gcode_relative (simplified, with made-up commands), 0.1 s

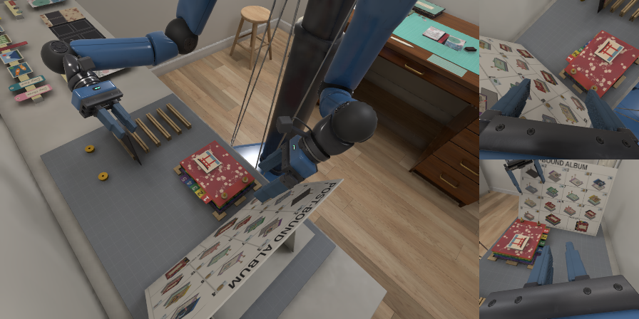R 569 -58 215, -11 90 -42, 93 25 28, 25. L 399 253 197, 56 -32 -76, -76 -56 -32, 94. Base. Camera 651 390 670, -43 -37 -82, -74 67 8

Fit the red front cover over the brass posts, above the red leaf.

T1 G91 G1 X0.0 Y0.0 Z0.0 A0.0 B0.0 C0.0 S24.4
M100 (base) 0.0 -3.8 0.0
